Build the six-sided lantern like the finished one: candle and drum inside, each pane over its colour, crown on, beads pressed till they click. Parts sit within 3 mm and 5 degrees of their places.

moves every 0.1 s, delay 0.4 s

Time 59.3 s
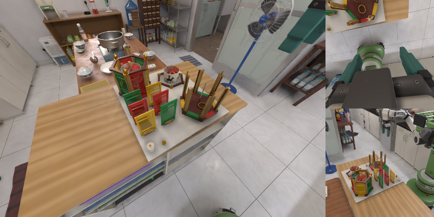C551 R582526320500600500588500548094e636489257

hold
R500497500
R500492500e500492500
R500484500e500484500
R500477500e500478500
R500473500e499476500
R500475500e499477500
R500479499e500480500
R500481499e500481500
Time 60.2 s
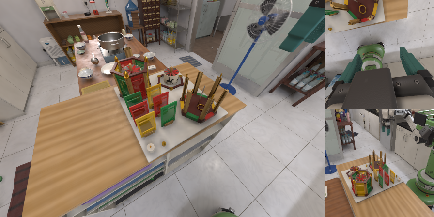C551 R582525320500600500588500548094e636488257

R500481500e500481500
R500480500e500481500
R500481500e500481500
R500481500e500481500
R500484500e501482500
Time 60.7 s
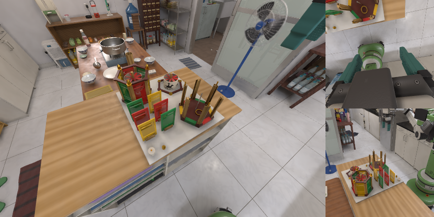C551 R582524320500600500588500548094e636488257

R500489500e502486500
hold
hold
hold
hold
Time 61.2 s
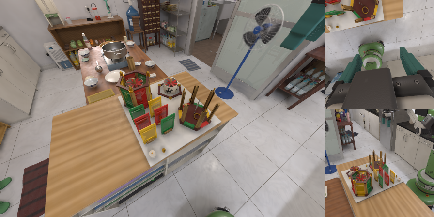C551 R582526320500600500588500548094e636488257

hold
B502497500
B507486500
B513473500
B518463501
R500500500 B520462501
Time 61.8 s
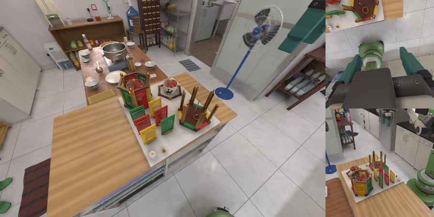C551 R582526320500600500588500548094e636489257

B517468500
B510480500
hold
hold
hold
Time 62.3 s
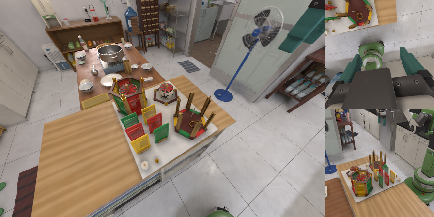C551 R582526320500600500588500548094e637489258

hold
hold
hold
R493504497500500500460
R484510494500499500460
